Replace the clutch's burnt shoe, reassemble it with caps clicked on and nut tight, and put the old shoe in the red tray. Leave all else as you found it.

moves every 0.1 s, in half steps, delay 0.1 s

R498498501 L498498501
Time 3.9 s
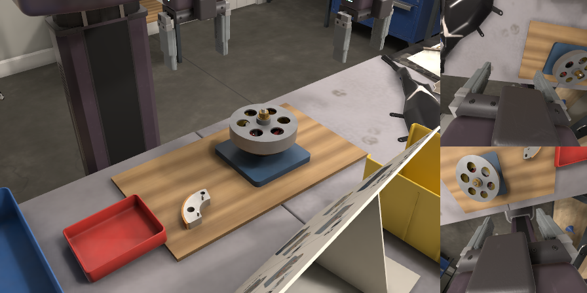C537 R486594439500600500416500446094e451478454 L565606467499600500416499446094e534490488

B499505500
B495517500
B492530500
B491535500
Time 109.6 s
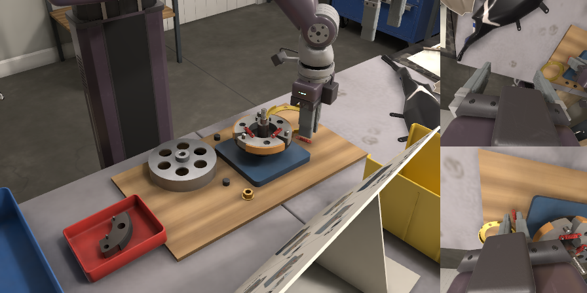C537 R542641449501600499444500417015e489541464 L583606493500600500427500432094e548490509

R498518499
R496524499
R496522499
R498514501
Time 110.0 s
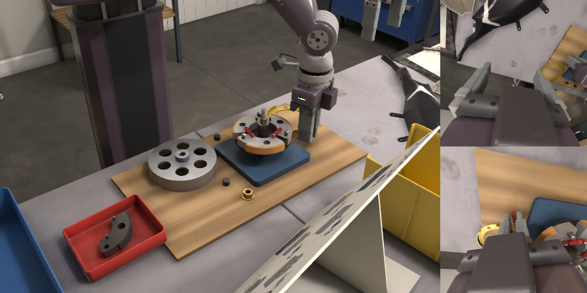C537 R542645449501600499444500417015e489545463 L583606493500600500427500432094e548490509

hold
hold
R498498501500502500486
hold
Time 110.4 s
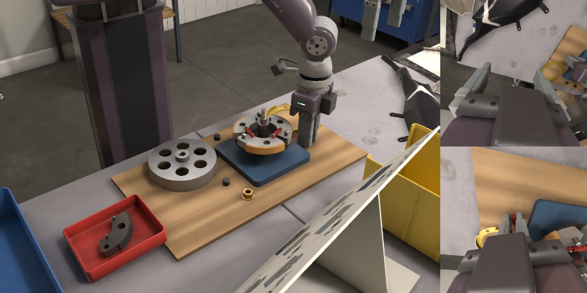C537 R542647449501600499444500417015e489547464 L583606493500600500427500432094e548490509

hold
hold
R496496499
hold
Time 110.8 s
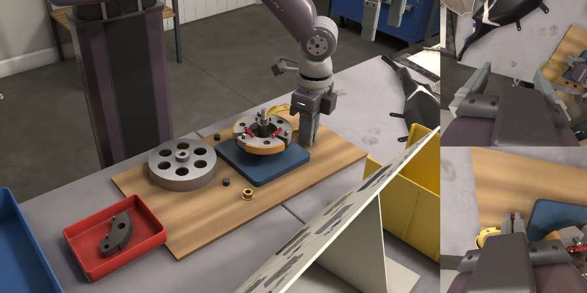C537 R542647449501600499443500418008e489547464 L583606493500600500427500432094e548490509

hold
hold
R498488501
R498474501501498498500
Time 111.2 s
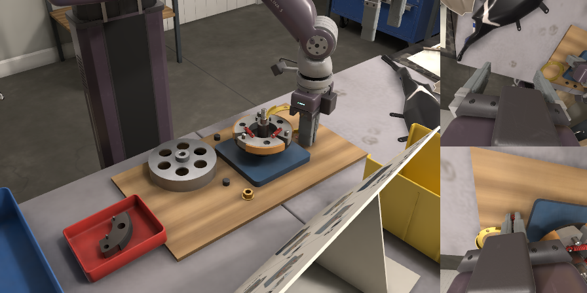C537 R542646449501600499443500418008e488547463 L583606493500600500427500432094e548490509

R496452501
R490434499500494500500
R476420497499486502500
R464416496501478502500
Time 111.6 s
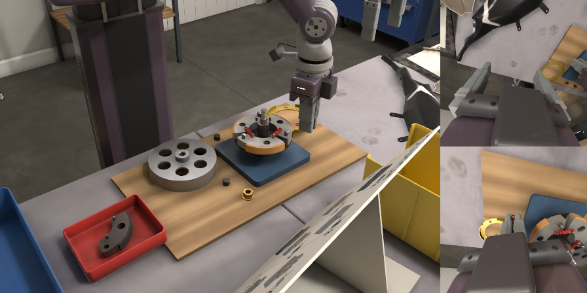C537 R541636448502600499446501416008e489536463 L583606493500600500427500432094e548490509

R448426494501468502500
R436444492499458502500
R427470492499452502500
R427490492499452502500
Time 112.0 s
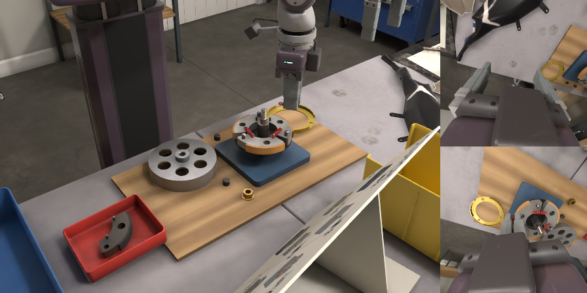C537 R530622447503600499469500405008e484516462 L583606493500600500427500432094e548490509

R444506492499464502500
R464514494499478502500
R482512499
hold
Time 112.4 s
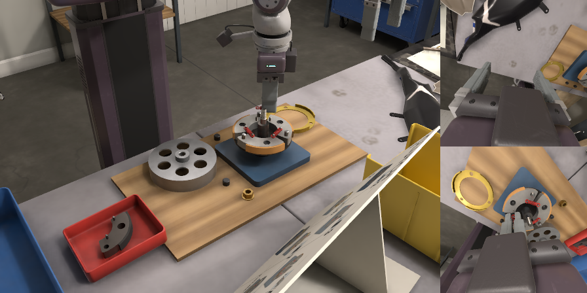C537 R520624445501600500492500400008e480511460 L583606492500600500427500432094e548490509

R498498501500500500500
hold
R498500501
R498508501
R498518501
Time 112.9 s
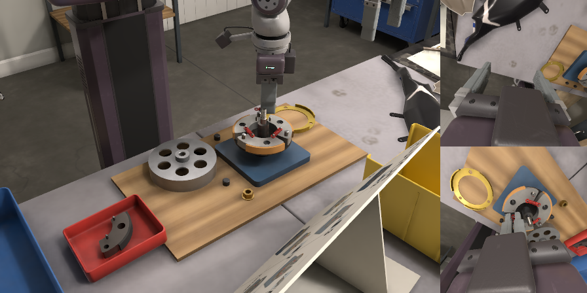C537 R520625446501600500492500400008e480512460 L583606493500600500427500432094e548490509

R498522501
R498520499
R498512499
hold
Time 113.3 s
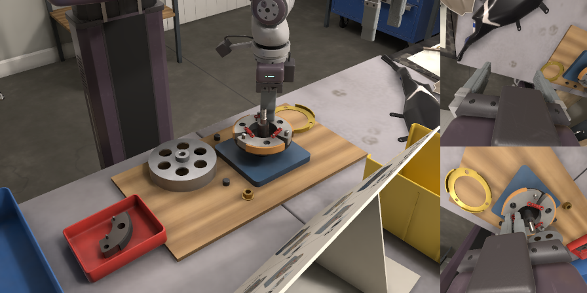C537 R520629445501600500492500400008e481515460 L583606493500600500427500432094e548490509

hold
hold
R498502501
R498504501
R498504501
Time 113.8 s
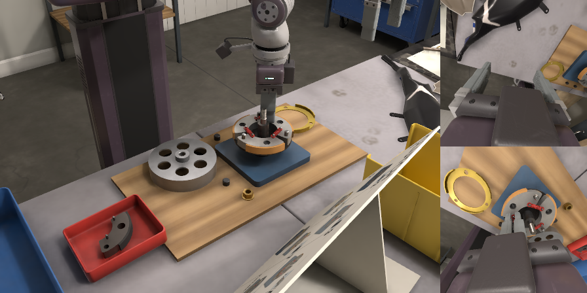C537 R520630446501600500492500400008e481516459 L583606493500600500427500432094e548490509

hold
hold
R496500501500500500510
R496500501500500500507
hold
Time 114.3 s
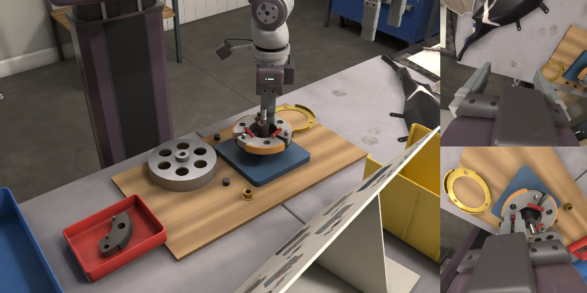C537 R520631446501600499492499400017e482517459 L583606493500600500427500432094e548490509

hold
R498490499
R498476499
R499462502
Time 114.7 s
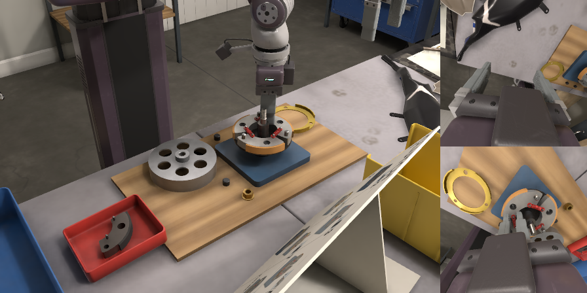C537 R520630446501600499492500400015e481516459 L583606493500600500427500432094e548490509

R503458505500498500500
R515466513500494500500
R535482524500490500500
R550508535500486500500
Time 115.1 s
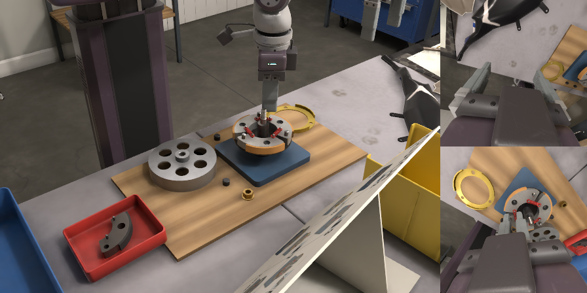C537 R521623447501600499494500400015e480511461 L583606493500600500427500432094e548490509

R558536544500482500500
R555556541500484500500
R541570532501488498500
R525568522501492498500
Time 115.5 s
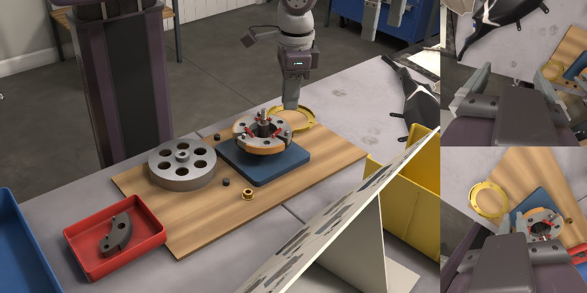C537 R533629455500600499505499400015e486521466 L584606493500600500427500432094e548490509

R512554510
R501532502501498498500
R498514501
hold
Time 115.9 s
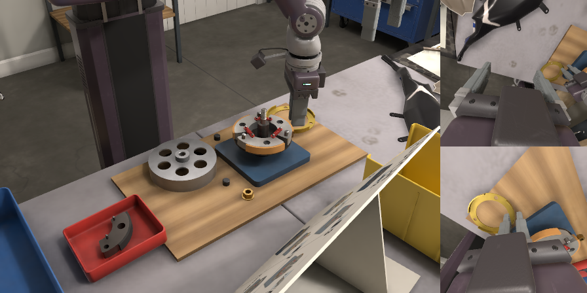C537 R537640458500600500509500400015e489534468 L583606492500600500427500432094e548489509

hold
hold
R498508499
R498518499
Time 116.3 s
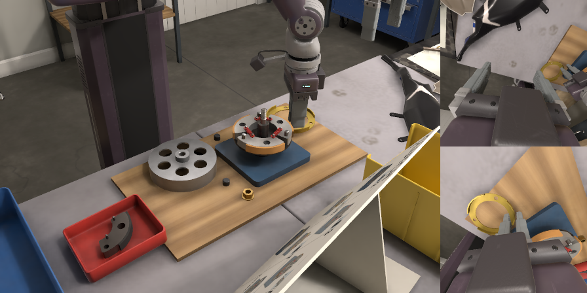C537 R537641458501600500509500400015e489534468 L583606493500600500427500432094e548490509

R498524499
R498522501
R496514501
hold
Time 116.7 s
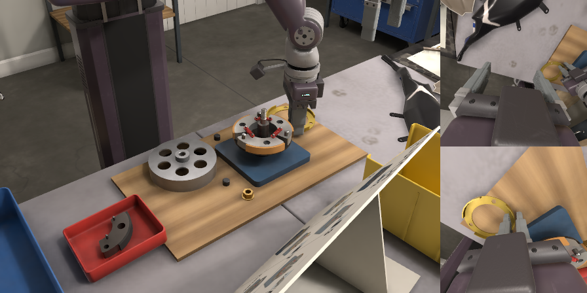C537 R537646458501600500509500400015e489539468 L583606492500600500427500432094e548490509

hold
R498498501501500498486
hold
hold
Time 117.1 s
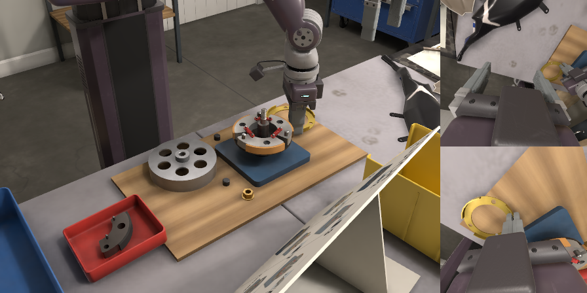C537 R537646458501600500509500400003e489539468 L583606493500600500427500432094e548490509

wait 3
R498486499
R498470499
R497448497
R491430493
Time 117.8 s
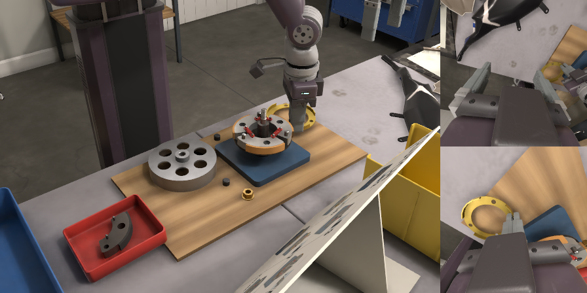C537 R537644457502600500509500400003e489536468 L583606492500600500427500432094e548490509

R488414482
R482408470499500502500
R471414454
R464424442
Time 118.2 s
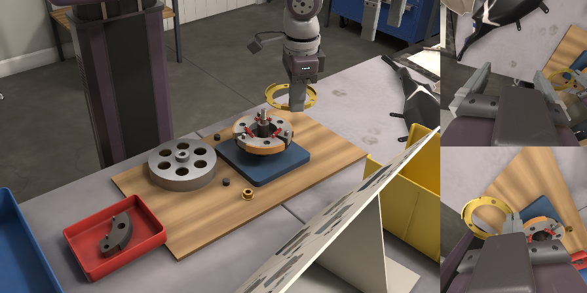C537 R535628454502600500509500400003e486521466 L583606493500600500427500432094e548490509

R457442432
R453460422
R451484417
R451506422
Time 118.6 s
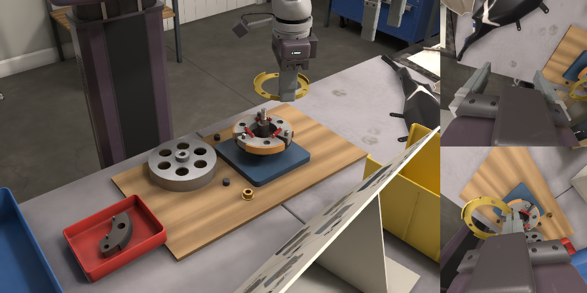C537 R527615440502600500509500400003e480509458 L583606493500600500427500432094e548490509

R460530437
R470544452
R481542472
R491534487
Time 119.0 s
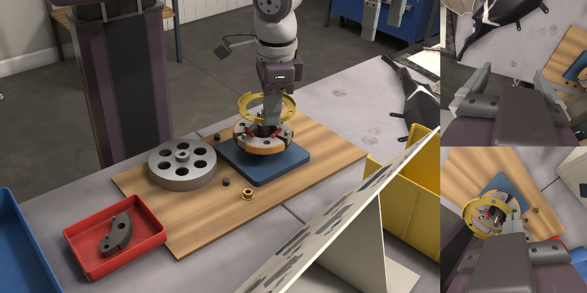C537 R519621426501600500509500400003e477513449 L583606492500600500427500432094e548490509

R495518496
hold
R498498501
hold
